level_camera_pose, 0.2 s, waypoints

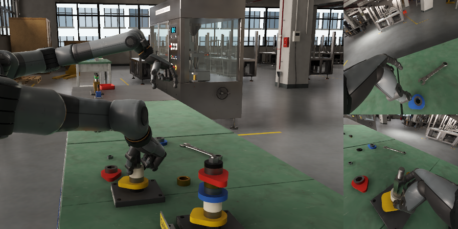R -89 337 938, -35 89 30, 77 9 63, 19, tips 17 21 123, 26 69 125, 6 45 63, -14 43 57. L -29 174 1474, 8 96 -25, -90 -3 -43, 48, tips 17 -2 123, 27 -90 125, 6 -44 75, -13 -40 67. Base. Camera 415, 0 20 98, 100 0 0
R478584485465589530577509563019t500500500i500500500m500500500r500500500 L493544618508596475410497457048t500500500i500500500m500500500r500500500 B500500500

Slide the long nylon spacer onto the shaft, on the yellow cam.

R478584485465589530577509563006t500501500i500499500 L491547619510596473412496453052t500503500i501497500m500500499
